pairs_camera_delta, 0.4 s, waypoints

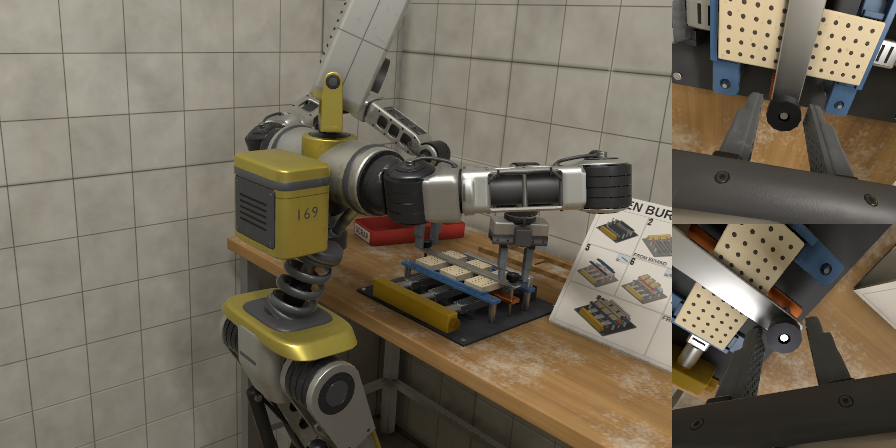R 370 106 1419, -3 95 30, 100 4 0, 37. L 216 41 1614, -3 95 30, -81 15 -56, 37. Base. Camera 602, 3 -96 -29

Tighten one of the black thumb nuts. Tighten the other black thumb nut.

R: position x=+0 y=+0 z=+0 rotation rx=+0.0 ry=+1.0 rz=+0.3 grip=-37 | L: position x=+0 y=+0 z=+0 rotation rx=+0.0 ry=+1.0 rz=+0.2 grip=-37 | base forward=+0 left=+0 turn_left=+0.0
